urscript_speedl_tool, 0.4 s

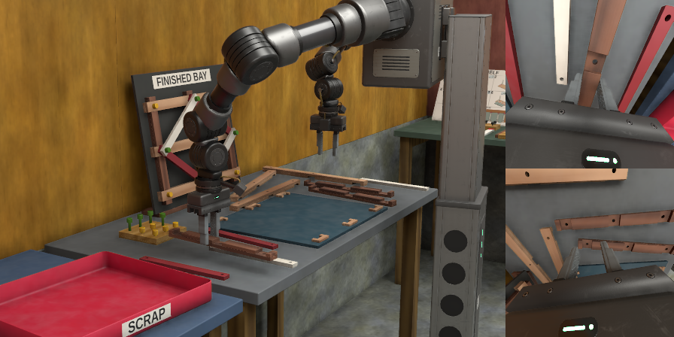R 249 502 2603, 0 100 0, 92 0 -39, 40. L -107 580 1886, 0 100 0, -60 0 -80, 29. Base. Camera 1432, 0 21 98, 100 0 0

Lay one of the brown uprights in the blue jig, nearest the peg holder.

speedl(in_tool([0.002, 0.000, -0.002, 0.00, 0.00, -1.02]), a=5) # right
rq_move(163) # right
speedl(in_tool([-0.035, -0.220, -0.029, 0.00, 0.00, -0.08]), a=5) # left
rq_move(254) # left
set_base([0.000, 0.000, 0.000])
